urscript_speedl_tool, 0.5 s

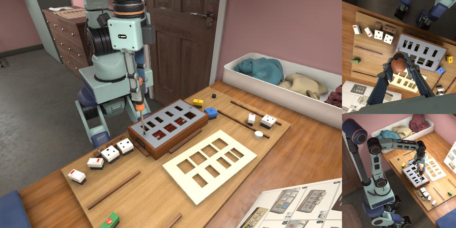R -90 262 448, -1 100 0, 24 0 97, 30. Base. Camera 1278, -1 61 79, 100 1 0

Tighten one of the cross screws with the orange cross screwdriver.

speedl(in_tool([0.002, 0.001, -0.010, 0.00, 0.00, -1.41]), a=5)
rq_move(216)
set_base([0.000, 0.000, 0.000])
